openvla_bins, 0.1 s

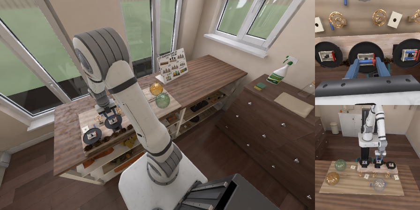R -323 72 740, 0 65 76, 83 -43 37, 43. Base. Head -40 49. Camera 791, 0 -66 -76

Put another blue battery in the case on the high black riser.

128 131 131 128 128 129 75 128 128 128 128 128
